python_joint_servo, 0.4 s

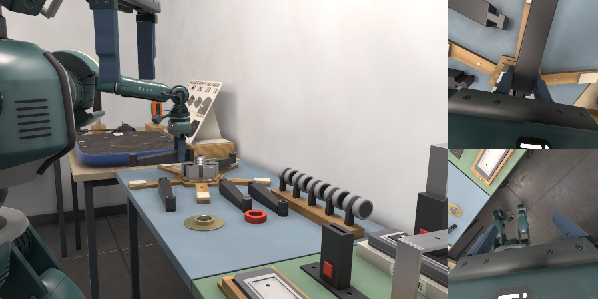R joints 151 46 -117 105 -47 99 -127, 358 -212 385, 0 0 -100, 0 -100 0, 110. L joints 83 117 -93 99 -88 81 14, 203 624 92, -1 -1 -100, -52 85 0, 37. Torso joints 321. Base. Camera 539 -689 391, -13 97 -20, 99 14 1
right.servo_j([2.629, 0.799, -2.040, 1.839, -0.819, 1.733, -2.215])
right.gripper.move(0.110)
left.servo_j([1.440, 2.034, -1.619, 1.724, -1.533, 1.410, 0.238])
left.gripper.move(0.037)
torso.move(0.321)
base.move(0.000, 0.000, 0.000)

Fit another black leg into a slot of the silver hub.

right.servo_j([2.628, 0.800, -2.041, 1.840, -0.819, 1.732, -2.215])
left.servo_j([1.434, 2.024, -1.623, 1.729, -1.537, 1.409, 0.262])
left.gripper.move(0.000)
